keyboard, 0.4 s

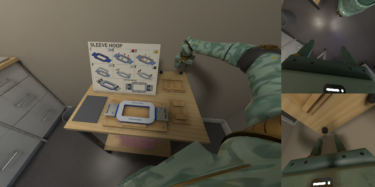R 314 398 624, 22 89 39, -86 -1 51, 40. L -442 317 -71, 0 100 0, 42 0 -91, 88. Base. Head -26 48. Camera 472, 0 75 66, 100 0 0

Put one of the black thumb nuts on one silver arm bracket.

R> d1 f22 w2
